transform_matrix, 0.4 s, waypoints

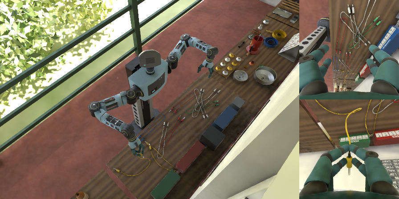R 387 -468 1105, 51 -10 -86, 17 98 -1, 0, tips 19 -4 131, 19 5 132, -19 13 131, -19 -12 131. L 300 411 1135, 4 -25 -97, 98 17 0, 88, tips 19 52 131, 19 -52 131, -19 -52 131, -19 52 131. Base. Camera 824 -714 2594, -40 35 -85, 71 70 -5
right matrix: -0.842 0.175 0.510 0.387 0.146 0.985 -0.096 -0.468 -0.519 -0.006 -0.855 1.105; gripper: 0.000; thumb: 0.019 -0.004 0.131; index: 0.019 0.005 0.132; middle: -0.019 0.013 0.131; ring: -0.019 -0.012 0.131
left matrix: -0.168 0.985 0.041 0.300 0.952 0.173 -0.253 0.411 -0.257 -0.003 -0.967 1.135; gripper: 0.088; thumb: 0.019 0.052 0.131; index: 0.019 -0.052 0.131; middle: -0.019 -0.052 0.131; ring: -0.019 0.052 0.131
base: 0.000 0.000 0.000

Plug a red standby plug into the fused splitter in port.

right matrix: -0.918 0.280 0.280 0.331 0.267 0.960 -0.083 -0.434 -0.292 -0.002 -0.956 1.014; thumb: 0.019 0.018 0.118; index: 0.019 -0.028 0.109; middle: -0.019 -0.019 0.112; ring: -0.019 0.019 0.112
left matrix: -0.169 0.985 0.041 0.299 0.952 0.174 -0.253 0.411 -0.257 -0.003 -0.966 1.135
